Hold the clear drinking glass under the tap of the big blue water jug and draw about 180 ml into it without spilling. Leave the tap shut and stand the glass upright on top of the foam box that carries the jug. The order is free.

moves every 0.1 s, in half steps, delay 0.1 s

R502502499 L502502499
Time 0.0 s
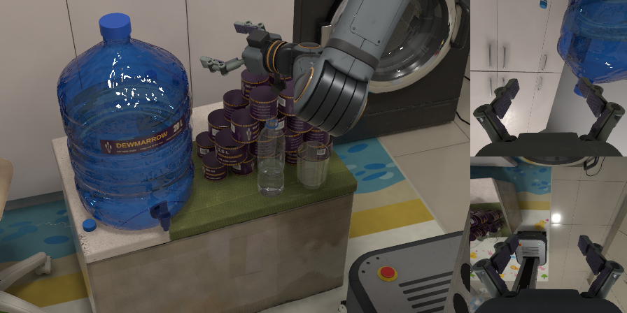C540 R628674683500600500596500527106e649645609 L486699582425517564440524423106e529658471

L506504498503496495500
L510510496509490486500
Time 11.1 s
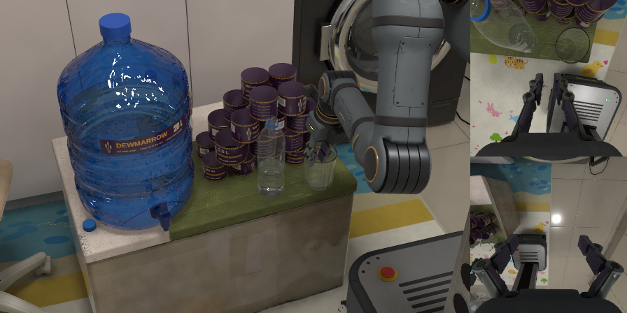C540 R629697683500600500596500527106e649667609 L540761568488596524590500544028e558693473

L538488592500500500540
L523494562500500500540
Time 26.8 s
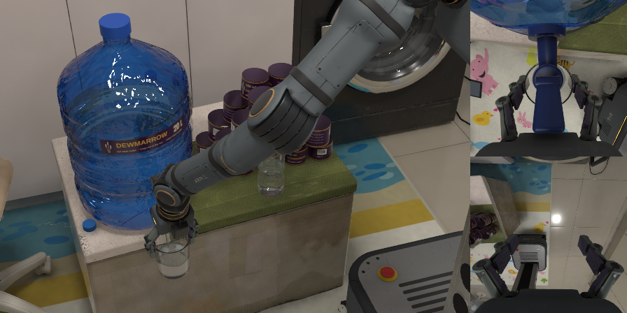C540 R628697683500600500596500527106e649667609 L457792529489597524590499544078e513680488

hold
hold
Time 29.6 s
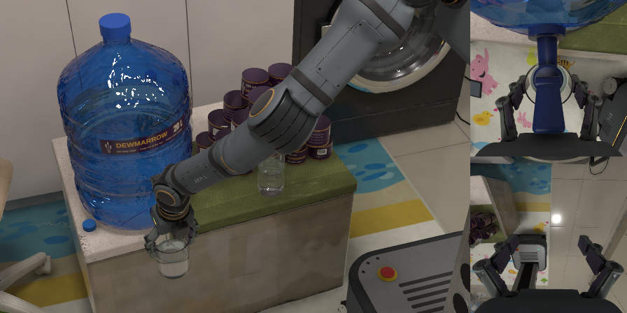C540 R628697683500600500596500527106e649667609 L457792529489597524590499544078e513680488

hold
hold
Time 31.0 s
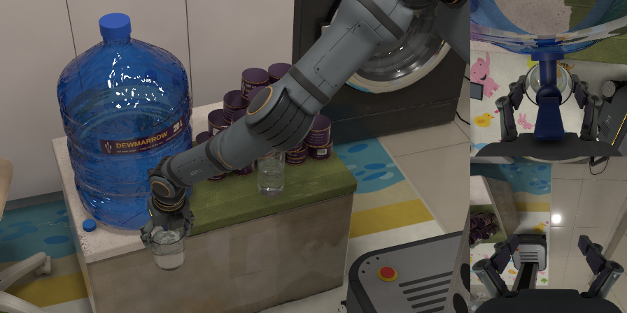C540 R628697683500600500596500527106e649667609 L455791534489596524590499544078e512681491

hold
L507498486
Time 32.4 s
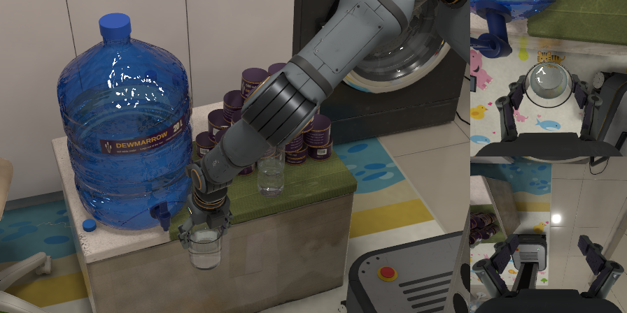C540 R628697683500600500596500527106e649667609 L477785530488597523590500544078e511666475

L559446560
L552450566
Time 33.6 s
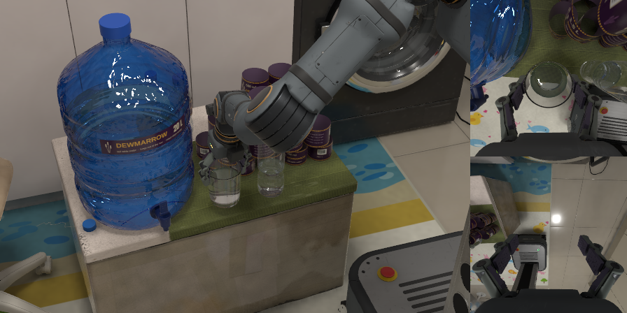C540 R628697683500600500596500527106e649667609 L486773566489597523590499544078e512676484

L501542523
L502536509
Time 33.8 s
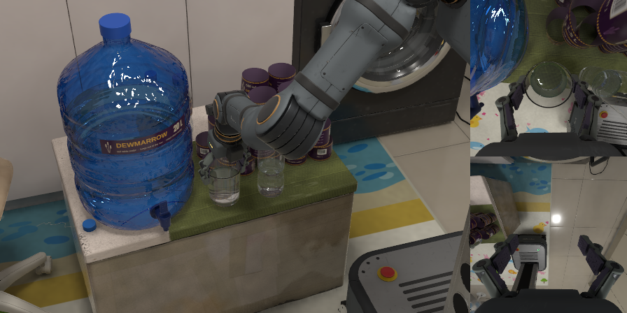C540 R628697683500600500596500527106e649667609 L486776569489597524590499544078e516683488

L503528503
hold
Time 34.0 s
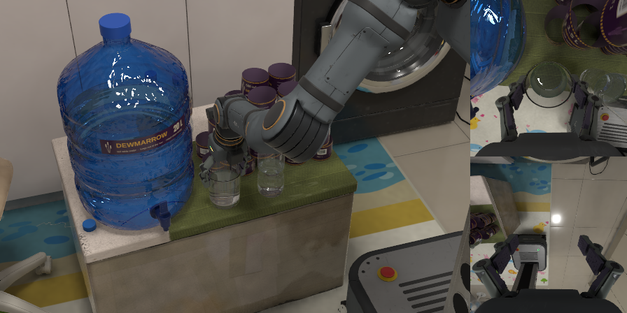C540 R628697683500600500596500527106e649667609 L486779570489597524590499544078e519686490

L503508500
hold
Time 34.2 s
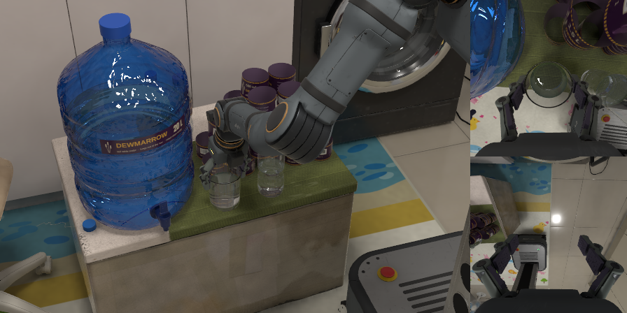C540 R628697683500600500596500527106e649667609 L486781570489597524590499544078e520687490

hold
hold
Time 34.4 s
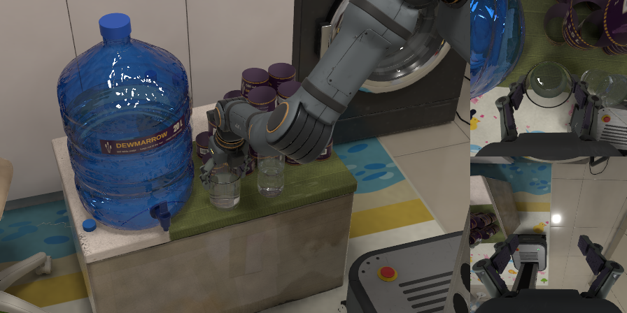C540 R628697683500600500596500527106e649667609 L486781570489596524590500544078e520688491

L502504499500500500518
hold
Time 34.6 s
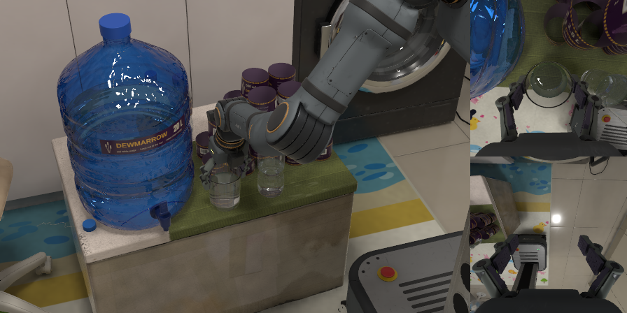C540 R628697683500600500596500527106e649667609 L486781570489596524590500544078e520688491

hold
hold
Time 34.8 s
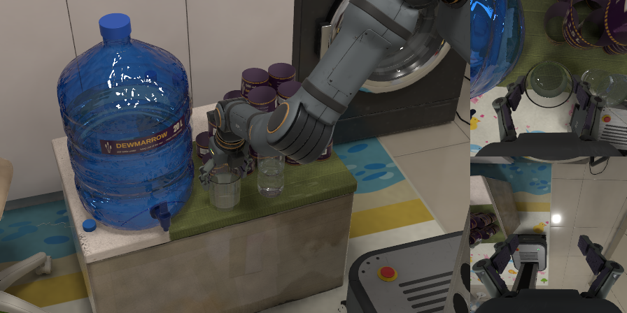C540 R628697683500600500596500527106e649667609 L486781570489597524590500544088e521688491

hold
hold
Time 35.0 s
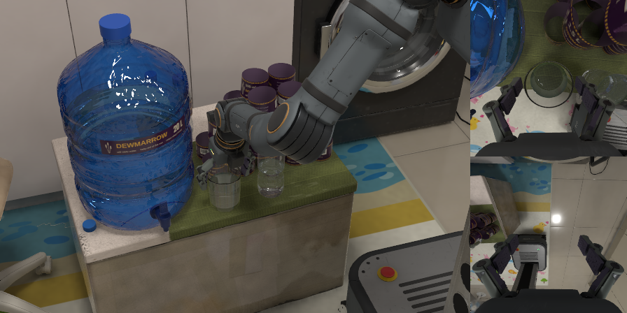C540 R628697683500600500596500527106e649667609 L486781570489597524590500544096e521688491

L500492497
L502476493
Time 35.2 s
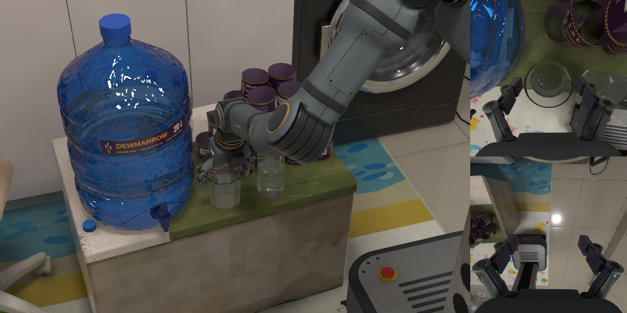C540 R628697683500600500596500527106e649667609 L486781570489597524590500544096e521688491

L505454488
L508432482
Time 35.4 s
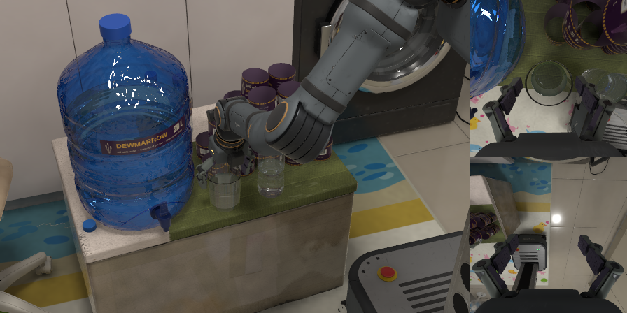C540 R628697683500600500596500527106e649667609 L486779570489597524590500544096e520687490

L511418479
L511408477
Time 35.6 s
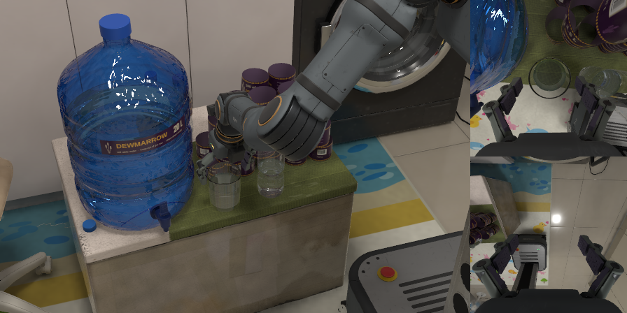C540 R628697683500600500596500527106e649667609 L486774568488596524590500544096e517683487

L513412478
L513422481
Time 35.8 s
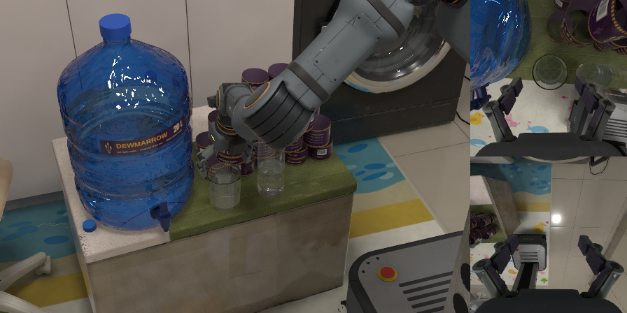C540 R628697683500600500596500527106e649667609 L487767566488596524590500544096e511675484

L515444487
hold
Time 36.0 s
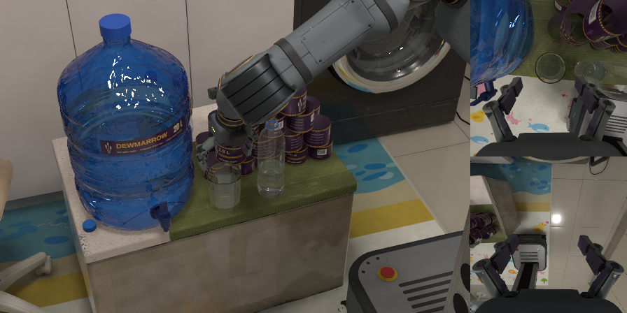C540 R628697683500600500596500527106e649667609 L487761565488596524590500544096e503663485

hold
hold
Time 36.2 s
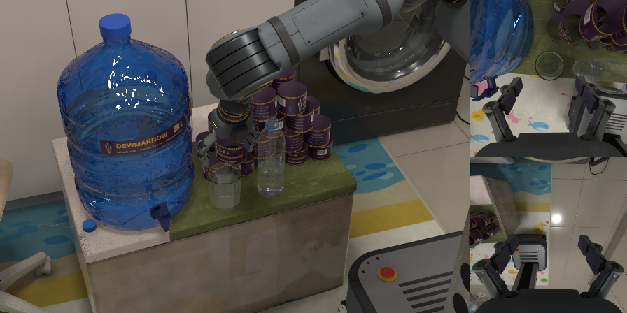C540 R628697683500600500596500527106e649667609 L488758564488596524590500544096e497653488

hold
hold
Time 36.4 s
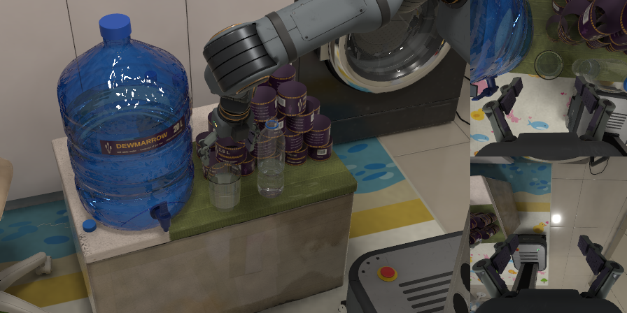C540 R628697683500600500596500527106e649667609 L489758564489596524590500544096e496651489

hold
hold
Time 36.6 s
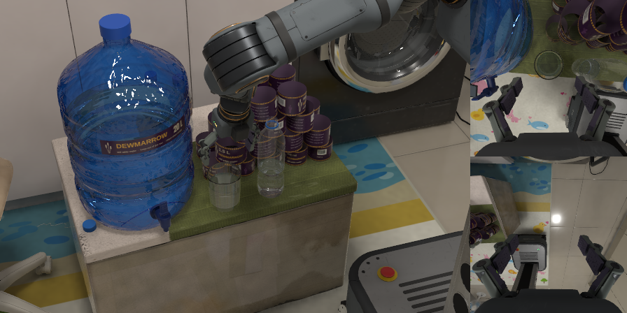C540 R628697683500600500596500527106e649667609 L489758564489596524590500544096e496651489

hold
hold
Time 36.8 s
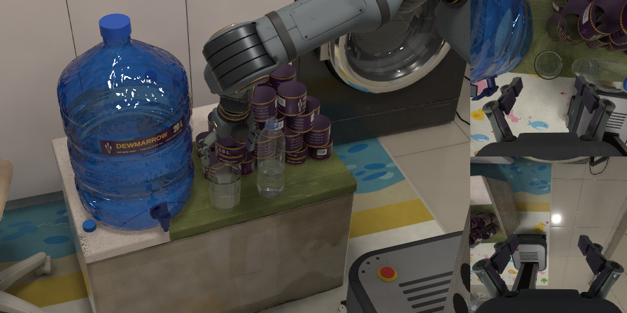C540 R628697683500600500596500527106e649667609 L489758564489597524590500544096e496651489

hold
hold
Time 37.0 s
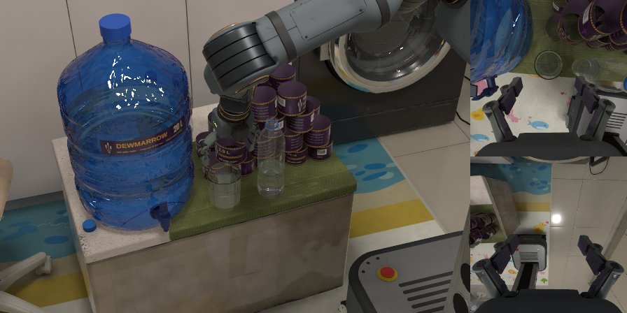C540 R628697683500600500596500527106e649667609 L489758564489597524590500544096e496651489

hold
hold
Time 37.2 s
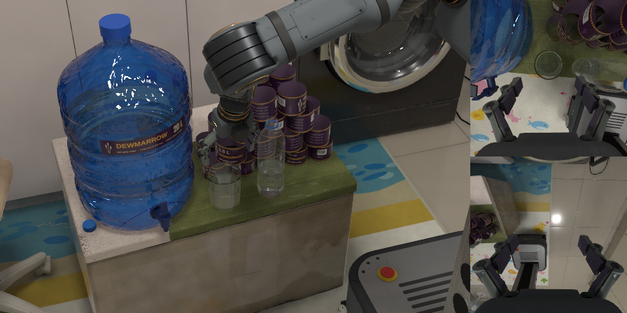C540 R628697683500600500596500527106e649667609 L489758564489597524590500544096e496651489

hold
hold
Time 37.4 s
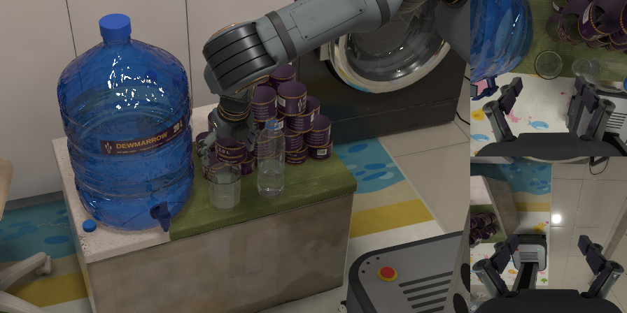C540 R628697683500600500596500527106e649667609 L489758564489597524590500544096e496651489

hold
hold
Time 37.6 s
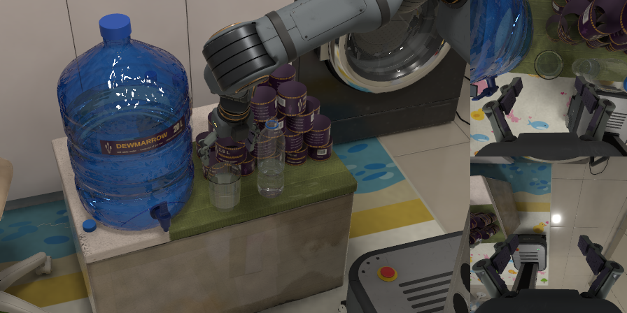C540 R628697683500600500596500527106e649667609 L489758564489597524590500544096e496651489

hold
hold
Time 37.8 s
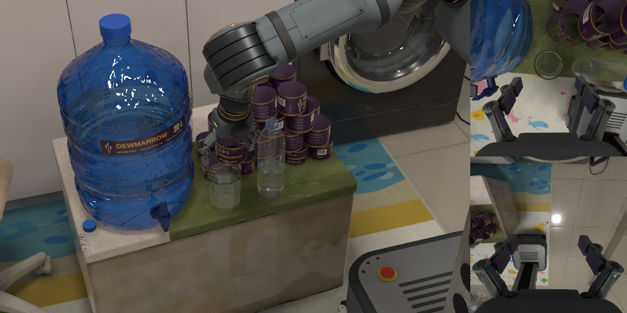C540 R628697683500600500596500527106e649667609 L489758564489597524590500544096e496651489

done
